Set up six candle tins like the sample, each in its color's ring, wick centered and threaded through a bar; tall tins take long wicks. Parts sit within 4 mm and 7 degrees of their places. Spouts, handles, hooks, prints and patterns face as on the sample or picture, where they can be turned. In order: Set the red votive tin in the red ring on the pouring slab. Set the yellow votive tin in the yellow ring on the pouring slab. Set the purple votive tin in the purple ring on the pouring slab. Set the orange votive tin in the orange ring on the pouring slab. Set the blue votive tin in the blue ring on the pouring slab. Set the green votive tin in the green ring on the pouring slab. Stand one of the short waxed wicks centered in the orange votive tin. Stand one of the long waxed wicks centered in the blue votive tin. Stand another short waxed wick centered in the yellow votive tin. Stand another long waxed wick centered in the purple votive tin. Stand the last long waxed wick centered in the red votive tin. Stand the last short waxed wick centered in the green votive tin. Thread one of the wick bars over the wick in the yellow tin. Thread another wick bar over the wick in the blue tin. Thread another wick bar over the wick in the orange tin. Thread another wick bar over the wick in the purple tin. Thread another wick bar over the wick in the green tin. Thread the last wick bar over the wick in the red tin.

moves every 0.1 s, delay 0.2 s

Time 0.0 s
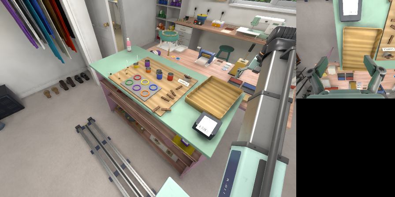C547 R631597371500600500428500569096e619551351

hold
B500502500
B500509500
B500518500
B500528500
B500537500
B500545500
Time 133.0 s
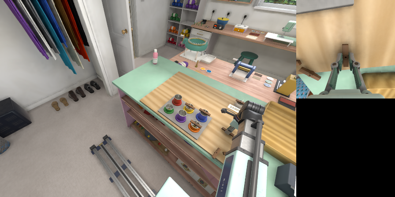C548 R630673337500600500575500566018e616618317

hold
R499492500
R497482501
R490467503500499500500
R482456507
R469452511
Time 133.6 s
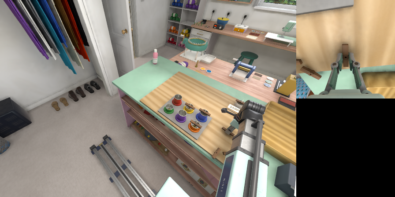C548 R630671337500600500575500566018e615616317

R458454515500498501500
R447461519
R441468521500498501500
R437475522499498500500
R436479523500498500500
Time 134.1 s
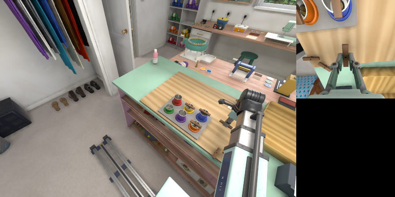C548 R618654342500600500574500567018e606602320

R435481523500498500500
R435482523500498501500
R434482523500498501500
R434483524500498501500
R434485524500498501500
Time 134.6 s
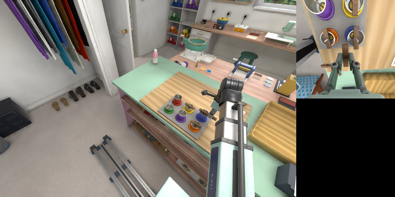C548 R593645350501600500572500569018e585595328

R434488523500498501500
R439495522500498501500
R447502519500498500500
R463510513
R479515507
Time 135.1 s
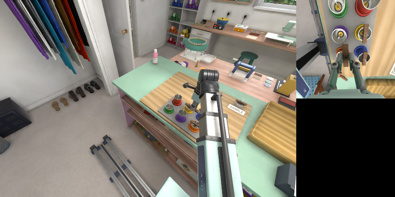C548 R568640359500600500570500571018e564590336

R491513503
hold
hold
hold
hold
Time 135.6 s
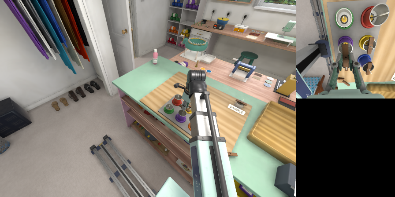C548 R558644363500600500569500572018e556593339

R500503500500499500500
R500505500
R500508500
R500510500500499500500
R500512500
R500513500
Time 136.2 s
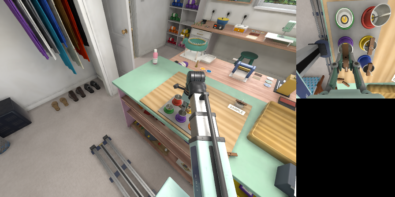C548 R558645363500600500569500573018e556595339

R500514500
R500515500
R500516500
R500515500
R500512500
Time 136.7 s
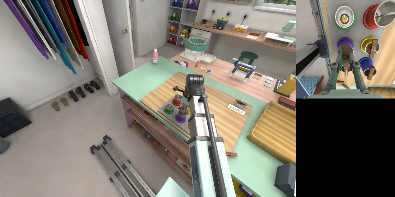C548 R558650363500600500568500573018e556599339

R500509500
R500506500
R500504500500500500518
hold
hold
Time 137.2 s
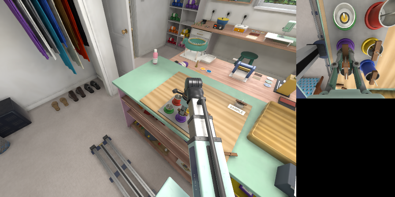C548 R558655363500600500568500573018e556603339

hold
hold
hold
R500493500
R500485500
R500474500
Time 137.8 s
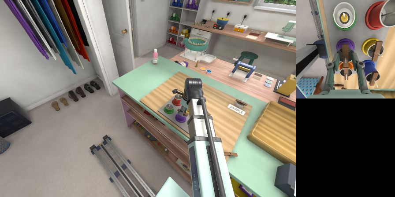C548 R558656363500600500568500573036e556603339

R500468500
R500470500
R500476500
hold
R500493500
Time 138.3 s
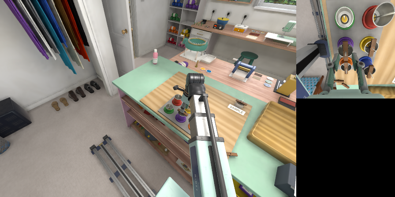C548 R558647363500600500568500573036e556596339

hold
hold
hold
B500499500
B499492500
B499479500
